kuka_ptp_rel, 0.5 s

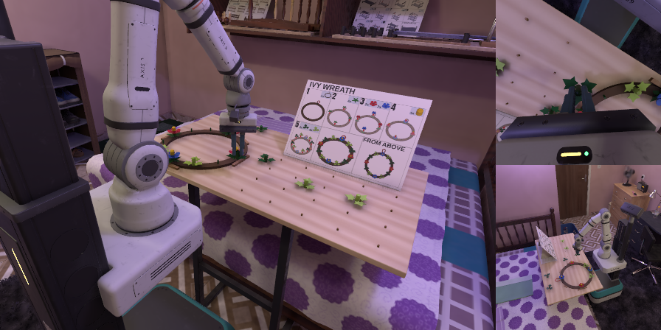R joints 10 3 136 -1 40 -42, 385 -62 109, 1 -1 -100, -53 85 -1, 12. Torso joints 375. Base. Camera -304 -523 506, 75 46 -47, 54 -84 4

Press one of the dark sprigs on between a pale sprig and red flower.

PTP_REL {A1 -13.63, A2 1.48, A3 -0.31, A4 -0.14, A5 -1.34, A6 4.68}
GRIP(0.0)
